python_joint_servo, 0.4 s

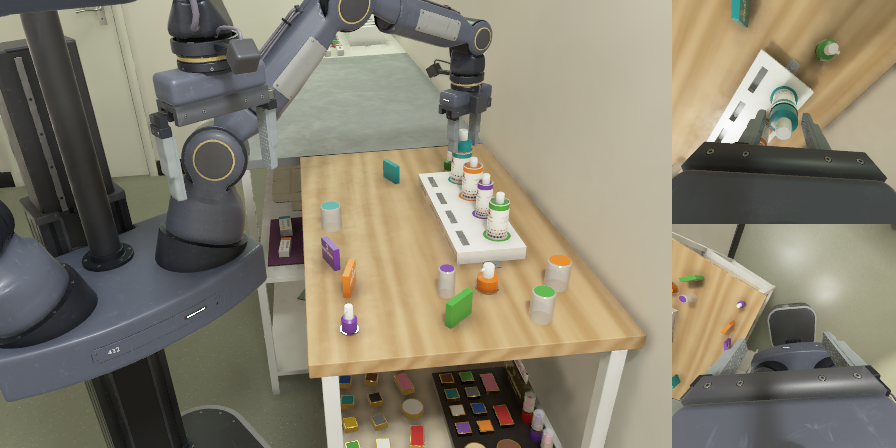R joints -48 30 1 74 -13 92 50, 373 56 310, 0 0 -100, 0 -100 0, 110. L joints 55 28 -30 65 11 71 95, 194 718 113, 0 0 -100, 6 100 0, 51. Torso joints 503. Base. Camera 925 -224 564, -69 54 -48, 64 76 -5
right.servo_j([-0.840, 0.518, 0.010, 1.285, -0.233, 1.606, 0.874])
right.gripper.move(0.110)
left.servo_j([0.961, 0.483, -0.528, 1.136, 0.188, 1.231, 1.652])
left.gripper.move(0.051)
torso.move(0.503)
base.move(0.000, 0.000, 0.000)

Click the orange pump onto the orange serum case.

right.servo_j([-0.840, 0.518, 0.010, 1.286, -0.233, 1.605, 0.874])
left.servo_j([0.948, 0.448, -0.538, 1.088, 0.173, 1.313, 1.662])
